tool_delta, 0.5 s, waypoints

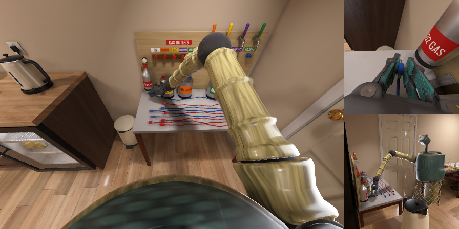R -182 608 845, -74 57 35, 40 -3 92, 19. Base. Camera 686, 0 72 69, 100 0 0

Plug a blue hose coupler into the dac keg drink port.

R505406407532501451481 B500500500
